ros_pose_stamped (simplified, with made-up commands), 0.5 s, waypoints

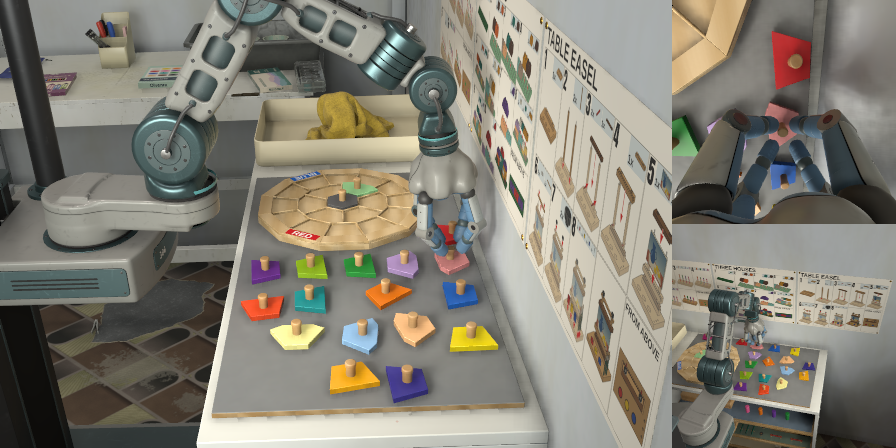R 648 -39 53, 14 0 -99, 70 -71 10, 26, tips 0 -22 158, 23 0 158, 0 23 157, -23 0 158. Base. Camera 490 -1137 655, -2 89 -46, 100 1 -3
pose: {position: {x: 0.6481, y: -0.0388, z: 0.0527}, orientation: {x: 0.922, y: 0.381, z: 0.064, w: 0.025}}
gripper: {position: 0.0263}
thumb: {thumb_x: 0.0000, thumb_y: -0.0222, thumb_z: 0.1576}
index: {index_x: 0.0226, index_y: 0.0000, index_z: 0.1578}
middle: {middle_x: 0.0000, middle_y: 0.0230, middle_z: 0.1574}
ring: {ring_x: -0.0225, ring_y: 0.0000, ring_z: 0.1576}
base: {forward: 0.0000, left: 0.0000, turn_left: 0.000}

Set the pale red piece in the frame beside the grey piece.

pose: {position: {x: 0.6480, y: -0.0395, z: 0.0370}, orientation: {x: 0.921, y: 0.384, z: 0.065, w: 0.025}}
gripper: {position: 0.0000}
thumb: {thumb_x: 0.0000, thumb_y: -0.0144, thumb_z: 0.1577}
index: {index_x: 0.0150, index_y: 0.0000, index_z: 0.1573}
middle: {middle_x: 0.0000, middle_y: 0.0117, middle_z: 0.1575}
ring: {ring_x: -0.0110, ring_y: 0.0000, ring_z: 0.1576}
base: {forward: 0.0001, left: 0.0000, turn_left: 0.000}
